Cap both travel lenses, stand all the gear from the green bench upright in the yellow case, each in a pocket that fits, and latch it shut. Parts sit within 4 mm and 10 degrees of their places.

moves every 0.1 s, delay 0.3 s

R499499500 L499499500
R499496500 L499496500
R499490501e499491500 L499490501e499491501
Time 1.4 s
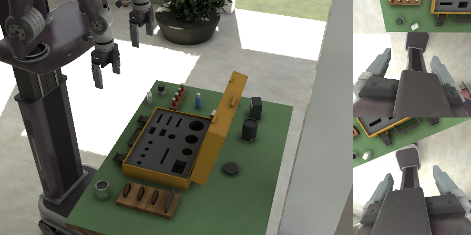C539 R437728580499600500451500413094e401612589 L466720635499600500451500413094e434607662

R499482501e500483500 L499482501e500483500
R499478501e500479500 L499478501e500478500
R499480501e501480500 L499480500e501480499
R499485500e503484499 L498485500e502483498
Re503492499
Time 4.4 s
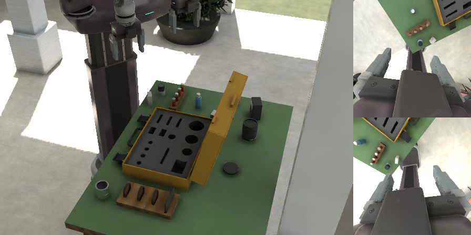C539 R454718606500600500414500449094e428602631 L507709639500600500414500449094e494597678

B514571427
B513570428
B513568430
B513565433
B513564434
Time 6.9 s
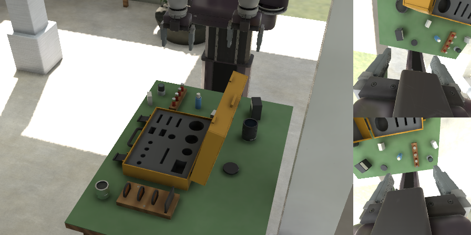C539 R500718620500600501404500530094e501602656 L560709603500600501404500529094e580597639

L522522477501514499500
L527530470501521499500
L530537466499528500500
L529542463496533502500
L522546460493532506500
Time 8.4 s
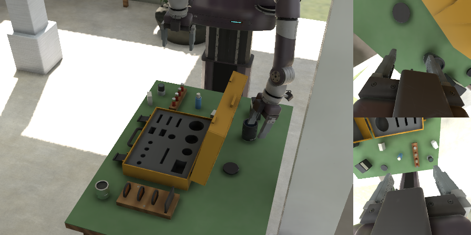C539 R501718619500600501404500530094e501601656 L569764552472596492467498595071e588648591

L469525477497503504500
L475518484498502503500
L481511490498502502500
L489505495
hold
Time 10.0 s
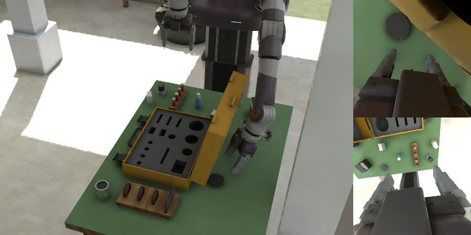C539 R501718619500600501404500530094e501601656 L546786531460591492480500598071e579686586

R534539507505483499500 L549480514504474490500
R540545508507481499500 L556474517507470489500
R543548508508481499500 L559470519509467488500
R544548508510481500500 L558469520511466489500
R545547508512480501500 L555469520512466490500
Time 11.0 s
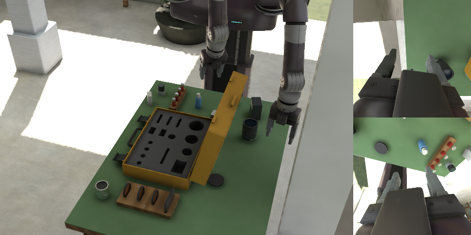C539 R535757625491596527404499473060e531635629 L591764544496600495411499545071e593650586

R529535505502484500500
R519529504500489500500
R510522502499494499500
R504511500
R501503501
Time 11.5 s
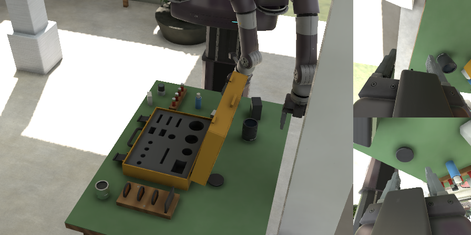C539 R554778628475591533419500441060e552664630 L601759547499600501404499529071e598645588

hold
hold
hold
hold
hold
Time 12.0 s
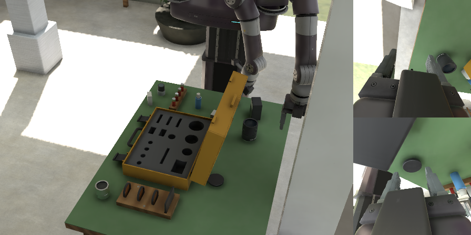C539 R558786628474591531424500435060e554670632 L601759547500600501404499529071e598645588

R499499502
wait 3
R497504501501499501500
R496510501
R497511500
R498509501
R499505501
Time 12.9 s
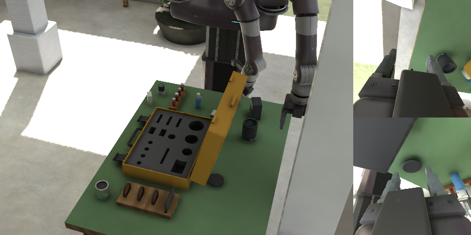C539 R558787629472591532425500434060e554671632 L601759547500600501404499529071e598645588

hold
hold
R500499501500500500478
hold
hold
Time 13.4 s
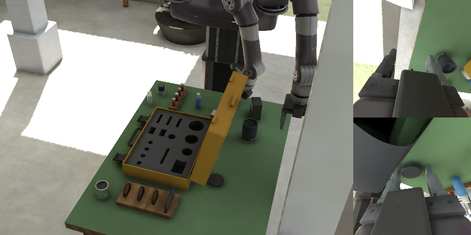C539 R557791628472591532425500434060e554675631 L601759547500600501404499529071e598645588

hold
R499498501499501500500 L500497502
R498491499498502499493 L503487503
R497484496496505497500 L507476505
R496476490492512494500 L514464509500501499500
R495470484488519492500 L520455513
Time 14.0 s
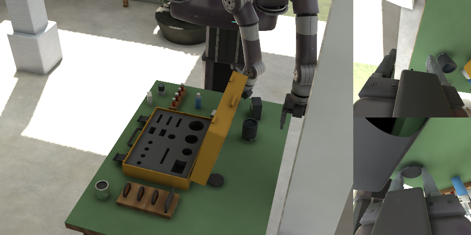C539 R557790628473591531424500435044e554675631 L601758548500600501404499530071e598645588

R495465478486525492500 L524448516
R496463475486528494500 L525444517
R496465476487526496500 L524442517
R497470479489522498500 L522444516
R498476484491517499500 L520450514500499500500
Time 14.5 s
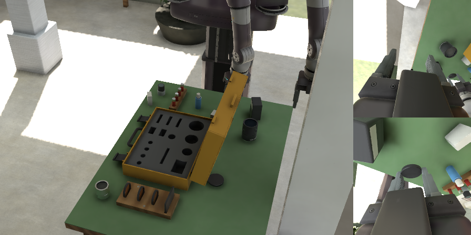C539 R555775619493598518407500463044e546656629 L611736553500600500405500530071e603628597

R499482488493512499500 L517458512
R499491495496506500500 L513468509
R499497499 L509477507
L504487504
hold
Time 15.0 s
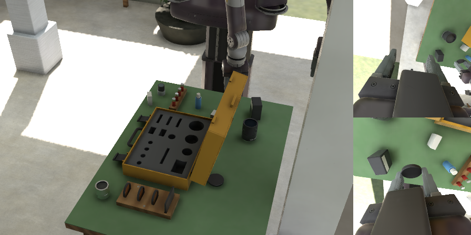C539 R554762610500600501400500496044e540640631 L622710560500600499404500530071e606611612

hold
hold
hold
hold
L499499502
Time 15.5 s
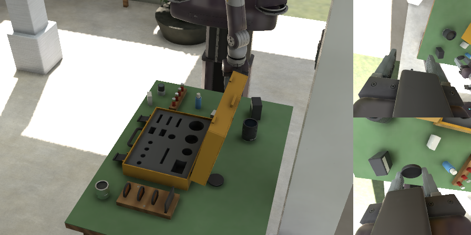C539 R554762609499600501400499496044e540640631 L624705561500600500404500530071e607609615

L499499502
hold
R499499502 L499499502
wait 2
B501499496
B504495485
B507490469
B511486454
B513482442
B515479435
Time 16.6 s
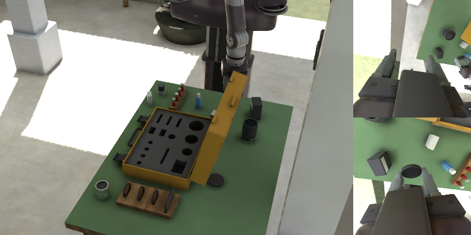C539 R552762609499600501400499498044e538640631 L621705560500600500405500531071e604609614

B516478432
B516479432
B514481439
R502499502 B511484449
B508488461
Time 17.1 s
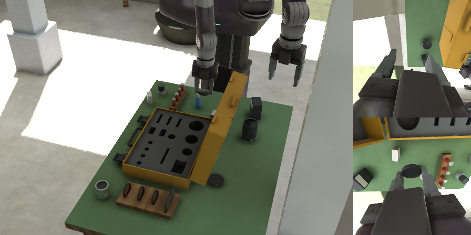C539 R526762608499600501402499517044e513640632 L584705545500600500413500549071e575609601

B505493478
hold
hold
hold
hold
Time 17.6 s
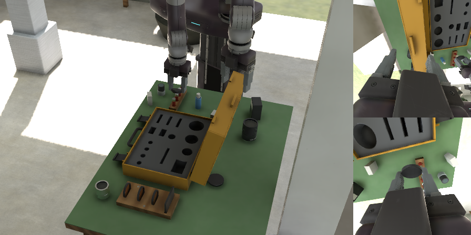C539 R499762612500600501407499537044e496640637 L544705539500600500424500565071e551609596

hold
hold
hold
hold
hold
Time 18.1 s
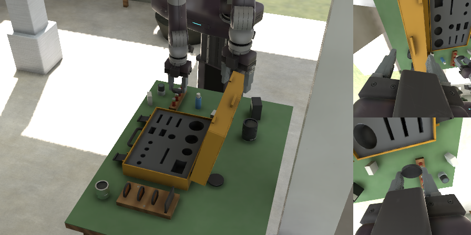C539 R500762611499600501407499536044e495640637 L545705539500600500424500565071e550609596

L498496502500493500505
L494492503500484500500
L490490503500476500500
L489490503500470500500
L489493503500467500500
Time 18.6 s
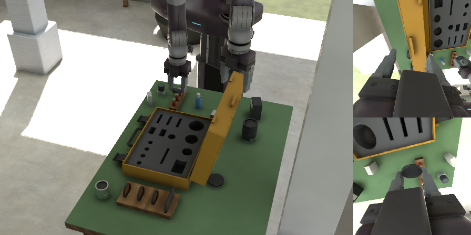C539 R500762611499600501407499537044e495640637 L545705539500600500423500564071e550608596

L490496503500466500500
L492499503500467500500
L492501502499468500500
L493504502499467500500
L494506503500467500500
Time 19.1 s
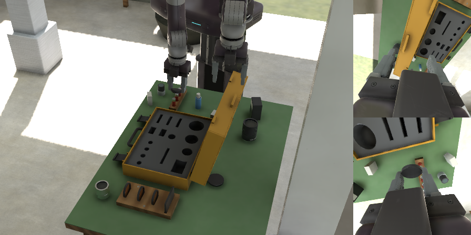C539 R500762611499600501407499537044e495640637 L539701540500600501401500511076e548607597

L496507502500468501500
L499509502499468501500
L503511502500467500500
L506512502500467500500
L511513501500469500500
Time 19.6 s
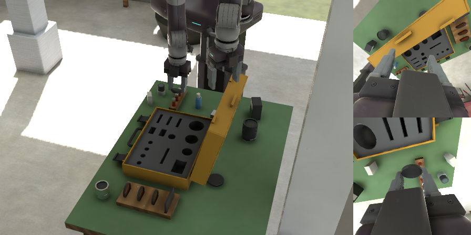C539 R500762611499600501407499537044e495640637 L535704540500600501413501451076e546609596

L515513501499473500500
L516511501499478500500
L514508501500485500500
L508504501500493500500
hold
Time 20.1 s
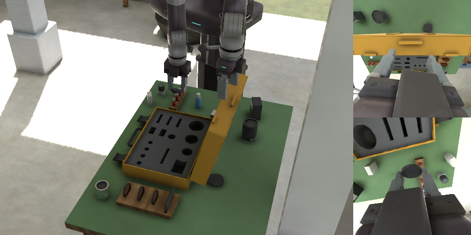C539 R500762611499600501407499536044e495640637 L540712540500600501455501411076e548611593

L500499502
hold
L500500502
L500506502
L499512502
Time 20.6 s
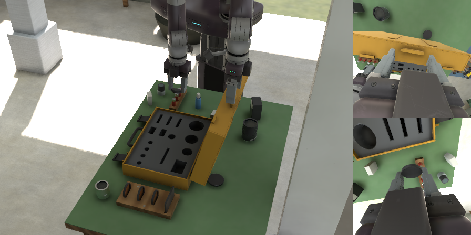C539 R500762611499600501407499537044e495640637 L544714539500600501468501405076e550612592

L499512501
L499509501
L500505502
hold
hold
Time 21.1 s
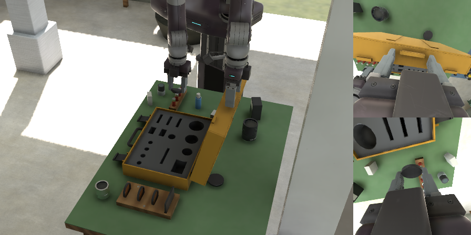C539 R500762611499600501407499536044e495640637 L544719539500600501467501405076e549614590

hold
L500499502500500500476
hold
hold
hold
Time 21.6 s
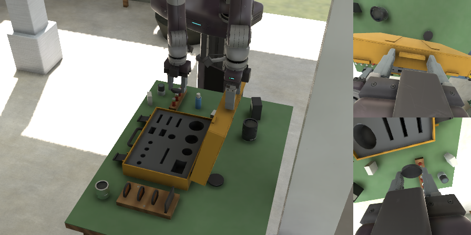C539 R500762611499600501407499537044e495640637 L544720539500600501467501405076e549615589

L498498502
L491496505500500500490
L481493508
L470491512
L462490514500500501500
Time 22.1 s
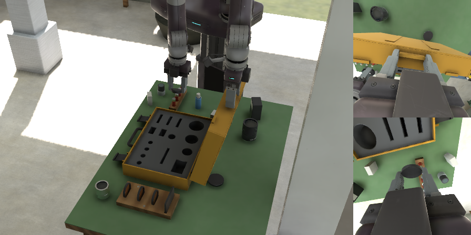C539 R500762611499600501407499536044e495640637 L543720539500600501468501405060e549615589

L459492515
L459495516
L460498515
L462501515
L469502512
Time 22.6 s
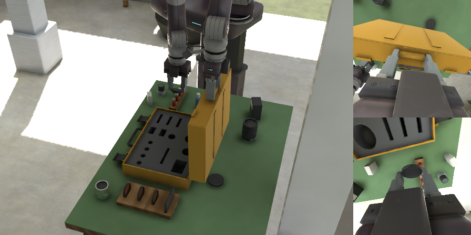C539 R500762611499600501407499537044e495640637 L526716545501600500468500405060e541612594

L479502509
L489501505
hold
hold
L500499502
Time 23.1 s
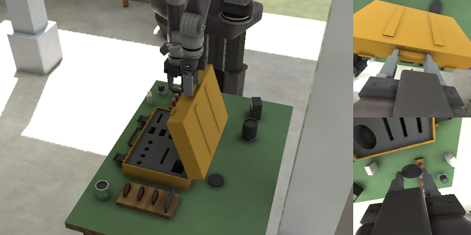C539 R500762611499600501407499536044e495640637 L510717551501600500468500405060e533613597

L500499502500500500511
hold
hold
hold
L499497502
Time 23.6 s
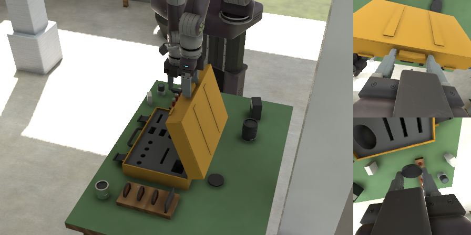C539 R500762611499600501407499537044e495640637 L510717551501600500468500405071e532613597

L496491503
L493485504
L498484502500500501500
L507486498501501503500
L519491491502501505500
L529497484502501507500
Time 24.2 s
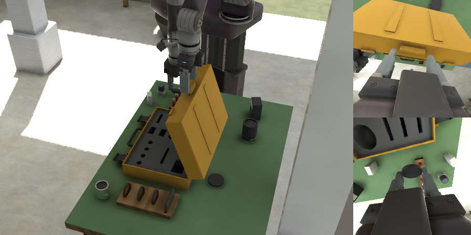C539 R500762611499600501407499537044e495640637 L508713552500600500468500405071e532611599

L532508478503501508500
L532520474503499508500
L529532472502497507500
L527541471501497506500
L524547473501496505500
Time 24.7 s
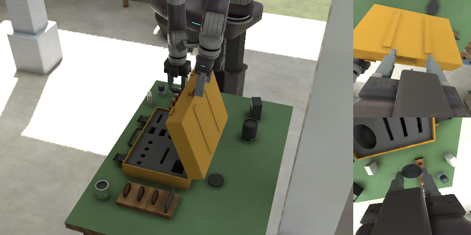C539 R500762611499600501407499537044e495640637 L521713543488599505466501406071e541612594

L522550475500495504500
L521553476500495503500
L518553478500494503500
L514556481500493504500
L510558484500493505500
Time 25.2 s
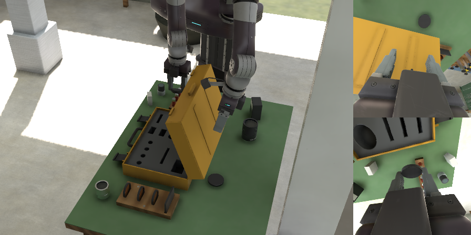C539 R500762611500600501407499537044e495640637 L533734528478597507472501404071e550632576

L503558488500493506500
L496557493499493506500
L488549499499493506500
L484539503499494505500
L484528504499495504500
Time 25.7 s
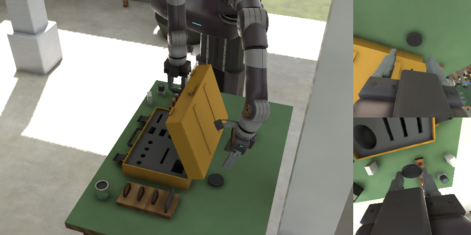C539 R500762611499600501407499537044e495640637 L540768517467594507485502401071e557664565

L486519504499497503500
L492510504
hold
hold
hold
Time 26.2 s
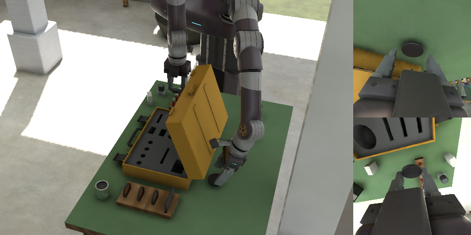C539 R500762611499600501407499537044e495640637 L533786518460591504493501400071e556684566

L496504501500499500500
L494509501
L494510501500500501500
L495507501
L498504502
hold
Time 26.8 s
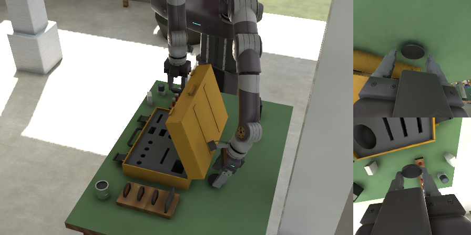C539 R500762611499600501407499537044e495640637 L532788517460591503494501400071e555687566

hold
L499498502
L499498502500500500478
hold
hold
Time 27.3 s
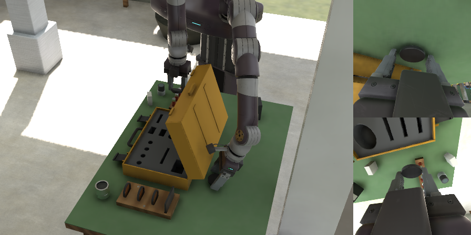C539 R500762611499600501407499537044e495640637 L531791517459591503493500400071e555691567

hold
L501498502
L504493504499501500492
L508488507499502500500
L513487516500506500500
L518489526501511499500
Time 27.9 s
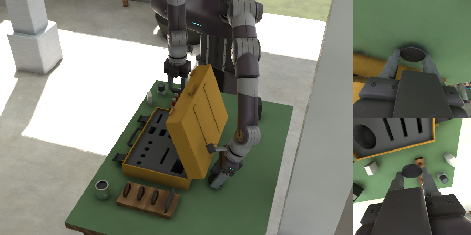C539 R500762611499600501407499537044e495640637 L531790517459591503493500400055e555691567

L525486536501517499500
L531480542500520498500
L534474544500521498500
L534470544500521497500
L533469545501518498500
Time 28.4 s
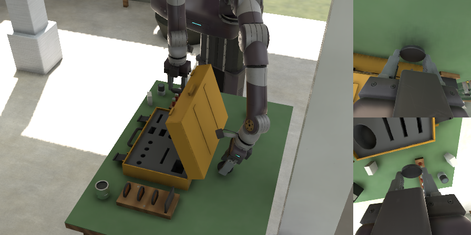C539 R500762611499600501407499536044e495640637 L541784530461591510474499404055e560678566

L530470547501513499500
L527476550501508500500
L524484551502505500500
Re501500501 L519493546503502501500e520486510
L514500539
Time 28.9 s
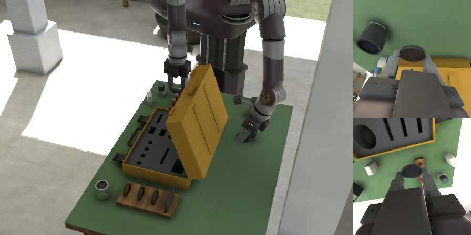C539 R500762611499600501407499537044e495640637 L559768553468593519446498416055e570655571

L509505531502500501500
L505507522501499501500
L502504512
hold
hold
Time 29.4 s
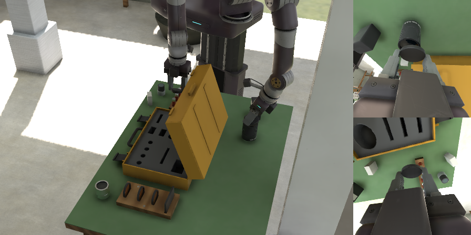C539 R500762611499600501407499537044e495640637 L567767574466591523444500417055e580648578

hold
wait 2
L500499500
hold
L500499501
hold
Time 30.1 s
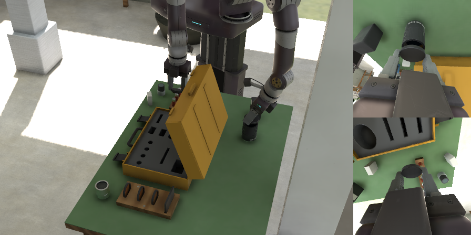C539 R500762611499600501407499537044e495640637 L567768575466591522445500417055e581648578

hold
L499503502502500502500
L499507502503500504500
L499507502
L500505502
L500503501
L500502501
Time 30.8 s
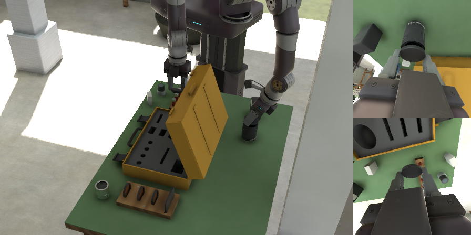C539 R500762611499600501407499537044e495640637 L567770575463590525445500417055e582651577

hold
hold
hold
L500500502500500500511
hold
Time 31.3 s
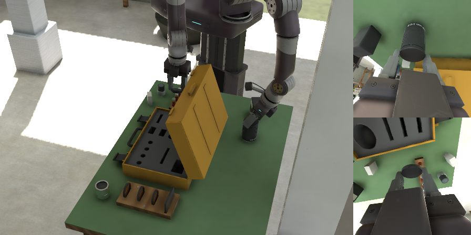C539 R500762611499600501407499537044e495640637 L567772575463589525445500417055e582653577

L499500502
hold
L500497501497500497500
L501495501493500490500
L501494500490500485500
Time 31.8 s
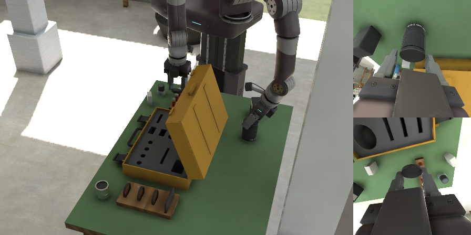C539 R500762611499600501407499536044e495640637 L567772575463589525445500417066e582654577

L501495499489500483500
L502496499489500483500
L503497500489501483500
L503497501491500487500
L501498502496500494500
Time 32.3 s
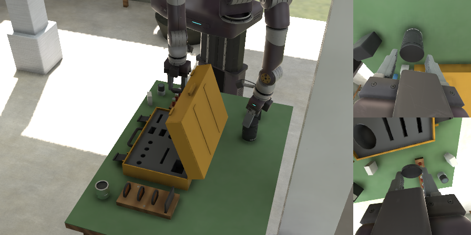C539 R500762611499600501407499537044e495640637 L568771574481597513445500417066e575646579

L500499502499500498500
L500499501
hold
hold
L499499502500500500461
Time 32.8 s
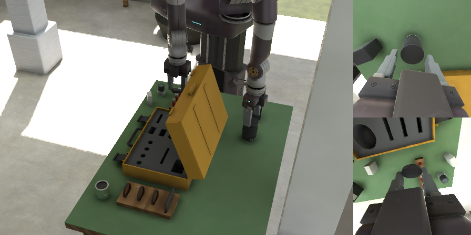C539 R500762611499600501407499536044e495640637 L569770574500600501445500417066e567644583

hold
hold
hold
L500501502
L500505502
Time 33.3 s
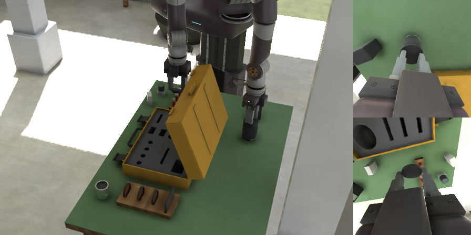C539 R500762611499600501407499537044e495640637 L568770574500600501445500417027e567643582

L500508501
L500508501
L500510501
L500514501
L500515501
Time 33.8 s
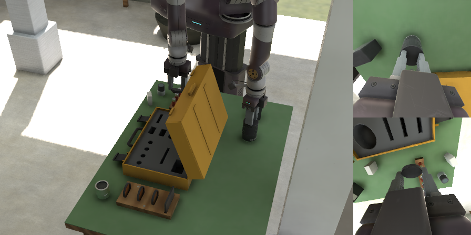C539 R500762611499600501407499537044e495640637 L569772574500600501445500417027e567645582

hold
L500511501
L500504501
L500497501
L500490501
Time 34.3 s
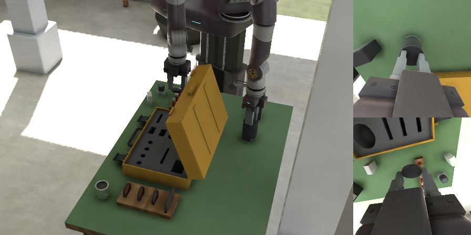C539 R500762612500600501407499536044e495640637 L569772574500600500445500417027e567646582

L500488502
hold
L499497502
hold
hold
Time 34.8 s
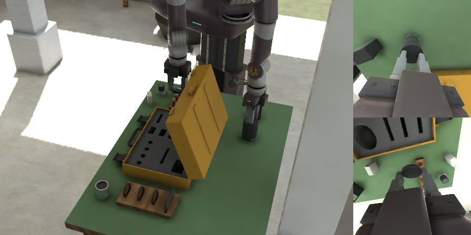C539 R500762611499600501407499536044e495640637 L569769574500600501445500417027e567643583

L500506501
L500512502
L500513502
L500512502
L500501502
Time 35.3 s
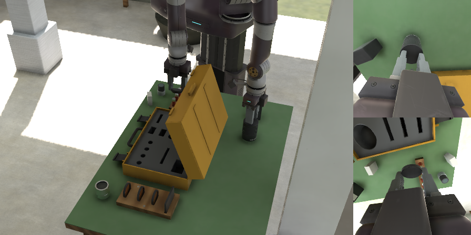C539 R500762611499600501407499537044e495640637 L569771574500600501445501417027e567643582

L500500501
hold
hold
hold
L500493502
